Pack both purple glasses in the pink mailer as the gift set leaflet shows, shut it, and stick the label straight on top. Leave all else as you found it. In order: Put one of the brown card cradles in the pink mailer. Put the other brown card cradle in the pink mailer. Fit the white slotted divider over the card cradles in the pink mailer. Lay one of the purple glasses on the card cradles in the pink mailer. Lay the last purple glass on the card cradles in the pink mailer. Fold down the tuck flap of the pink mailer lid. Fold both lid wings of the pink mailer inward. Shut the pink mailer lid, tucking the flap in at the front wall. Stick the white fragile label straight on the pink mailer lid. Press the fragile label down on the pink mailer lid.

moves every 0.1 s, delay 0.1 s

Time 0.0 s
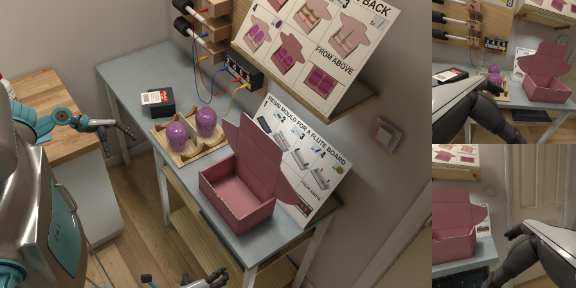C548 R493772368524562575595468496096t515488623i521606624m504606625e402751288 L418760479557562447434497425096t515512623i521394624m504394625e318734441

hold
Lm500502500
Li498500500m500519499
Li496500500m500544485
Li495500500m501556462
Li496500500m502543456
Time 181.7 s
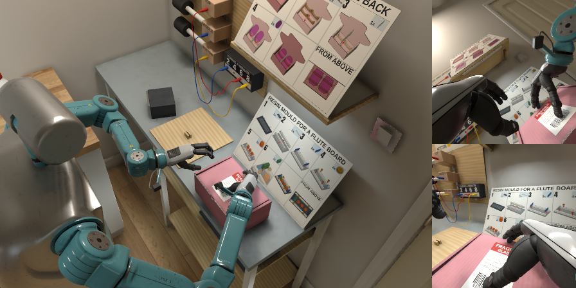C548 R519773451463571560578489561088t515494624i521596626m504597625e493744338 L492754457571567523437574479050t515486625i521421625m504421625e401740502

R500482497500500499500t499496500m499507500
R500474488501499495500t501497500m500504500
R500472477501499490500m501500500
R501473467501498487500
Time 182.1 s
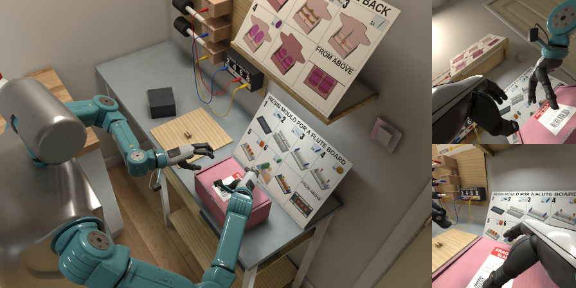C548 R519768449464571560578488561096t514491624i522603625m503603625e493742335 L492754457571567523437574478050t515486625i521421625m504421625e401740502

R501475462502497485500e498480458
R500477460502497485500
R500477460501497485500
R500478462501497485500
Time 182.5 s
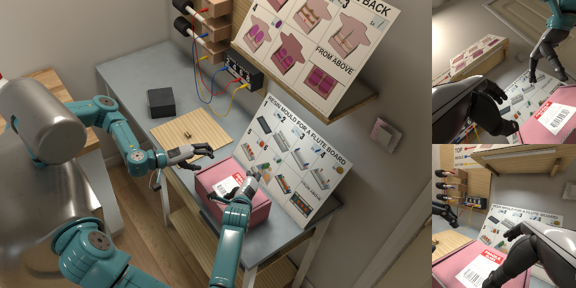C548 R520756433479576561571469563096t515491624i521602625m504602625e492735319 L492754457571567523437574479050t515486625i521421625m504421625e401740502

R500480465501497486500
R500484472501498489500
R501489481501499493500
R500495490500499497500
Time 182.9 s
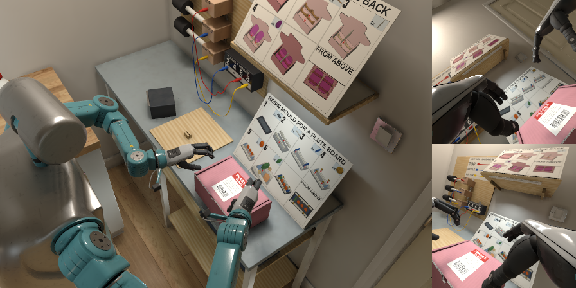C548 R521747418493578562561454565096t515491624i521602625m504602625e488724304 L492754457571567523437574479050t515486625i521421625m504421625e401740502

hold
hold
R500500501500500500500
hold
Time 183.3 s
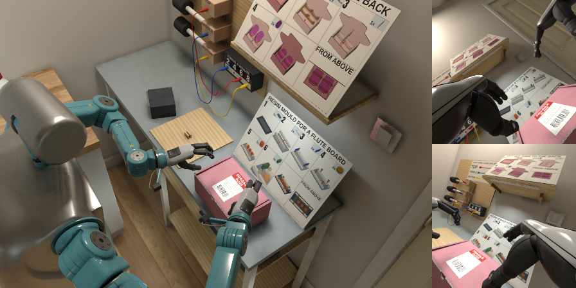C548 R521746416495578562559453565096t515491624i521602625m504602625e487722301 L492754457571567523437574479050t515486625i521421625m504421625e401740502

R500500500
hold
hold
hold
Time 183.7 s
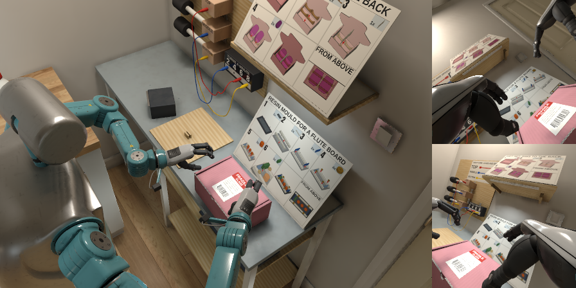C548 R521746416495578562559453565096t515491624i521602625m504602625e487722301 L492754457571567523437574479050t515486625i521421625m504421625e401740502

hold
hold
hold
hold
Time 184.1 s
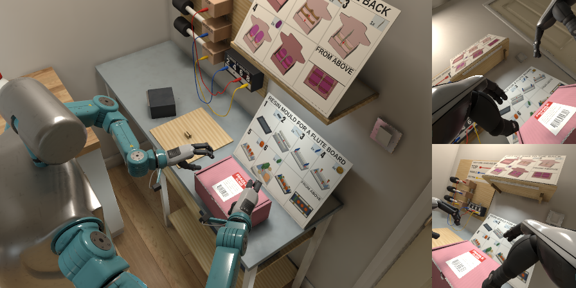C548 R521746416495578562559453565096t515491624i521602625m504602625e487722301 L492754457571567523437574479050t515486625i521421625m504421625e401740502

done
